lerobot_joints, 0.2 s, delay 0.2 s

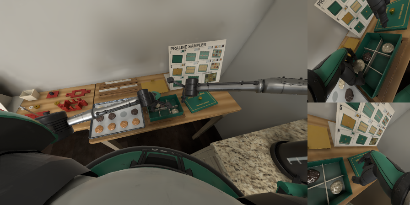R joints 85 36 -116 106 39 -73 113, 474 -128 105, 0 2 -100, 91 -41 -1, 31, tips 15 15 125, 15 79 126, 6 43 74, -10 40 66, -22 39 59. L joints 30 35 -63 112 13 -70 55, 412 44 74, -1 0 -100, -98 22 1, 25, tips 16 -19 106, 17 -75 107, 6 -45 67, -10 -42 59, -22 -41 54. Torso joints 422. Base. Head 8 56. Camera 73 9 609, 55 8 -83, 14 -99 0
{"right_j1.pos": 85.5, "right_j2.pos": 36.2, "right_j3.pos": -116.1, "right_j4.pos": 105.7, "right_j5.pos": 38.9, "right_j6.pos": -72.7, "right_j7.pos": 112.7, "right_grip.pos": 33, "right_thumb_x.pos": 15.5, "right_thumb_y.pos": 14.8, "right_thumb_z.pos": 124.5, "right_index_x.pos": 15.0, "right_index_y.pos": 78.8, "right_index_z.pos": 125.7, "right_middle_x.pos": 6.5, "right_middle_y.pos": 43.4, "right_middle_z.pos": 74.2, "right_ring_x.pos": -9.6, "right_ring_y.pos": 40.1, "right_ring_z.pos": 65.7, "right_little_x.pos": -21.7, "right_little_y.pos": 39.1, "right_little_z.pos": 59.3, "left_j1.pos": 30.3, "left_j2.pos": 35.0, "left_j3.pos": -63.4, "left_j4.pos": 111.6, "left_j5.pos": 13.1, "left_j6.pos": -70.4, "left_j7.pos": 55.1, "left_grip.pos": 26, "left_thumb_x.pos": 15.9, "left_thumb_y.pos": -19.4, "left_thumb_z.pos": 106.3, "left_index_x.pos": 16.8, "left_index_y.pos": -74.9, "left_index_z.pos": 107.5, "left_middle_x.pos": 6.2, "left_middle_y.pos": -44.5, "left_middle_z.pos": 66.7, "left_ring_x.pos": -10.3, "left_ring_y.pos": -41.5, "left_ring_z.pos": 59.0, "left_little_x.pos": -21.6, "left_little_y.pos": -40.9, "left_little_z.pos": 53.6, "t1.pos": 421.6, "forward.pos": 0.0, "left.pos": 0.0, "turn_left.pos": 0.0, "pan.pos": 7.9, "tilt.pos": 55.6}

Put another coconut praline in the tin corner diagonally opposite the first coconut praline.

{"right_j1.pos": 85.8, "right_j2.pos": 36.9, "right_j3.pos": -116.1, "right_j4.pos": 105.7, "right_j5.pos": 39.6, "right_j6.pos": -72.7, "right_j7.pos": 111.4, "right_grip.pos": 33, "right_thumb_x.pos": 15.4, "right_thumb_y.pos": 15.1, "right_thumb_z.pos": 124.5, "right_index_x.pos": 15.0, "right_index_y.pos": 79.0, "right_index_z.pos": 125.7, "right_middle_x.pos": 6.5, "right_middle_y.pos": 43.4, "right_middle_z.pos": 74.0, "right_ring_x.pos": -9.6, "right_ring_y.pos": 40.0, "right_ring_z.pos": 65.6, "right_little_x.pos": -21.4, "right_little_y.pos": 39.2, "right_little_z.pos": 58.8, "left_j1.pos": 28.1, "left_j2.pos": 30.2, "left_j3.pos": -65.6, "left_j4.pos": 104.0, "left_j5.pos": 7.6, "left_j6.pos": -66.2, "left_j7.pos": 56.9, "left_grip.pos": 11, "left_thumb_x.pos": 16.1, "left_thumb_y.pos": -21.9, "left_thumb_z.pos": 105.5, "left_index_x.pos": 17.3, "left_index_y.pos": -70.8, "left_index_z.pos": 106.4, "left_middle_x.pos": 6.2, "left_middle_y.pos": -44.1, "left_middle_z.pos": 67.0, "left_ring_x.pos": -10.1, "left_ring_y.pos": -41.5, "left_ring_z.pos": 59.5, "left_little_x.pos": -20.7, "left_little_y.pos": -40.0, "left_little_z.pos": 54.3, "t1.pos": 421.7, "forward.pos": 0.1, "left.pos": -0.1, "turn_left.pos": 0.0, "pan.pos": 7.9, "tilt.pos": 55.6}
